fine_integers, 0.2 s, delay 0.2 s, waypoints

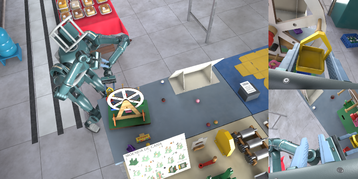R 451 -125 531, 38 56 -73, 33 -82 -46, 22. L 455 -175 275, 49 -77 -41, -85 -53 0, 52. Base. Camera 1179 -966 1631, -33 51 -79, 90 43 -9
45105,-12513,53085,-24829,-2820,-6358,2160,45526,-17487,27484,19882,-10917,12859,5169,0,0,0

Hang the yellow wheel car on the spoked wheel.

45077,-12565,53106,-24827,-2819,-6355,2160,45962,-18387,27484,19885,-10902,12830,4797,-17,-31,0
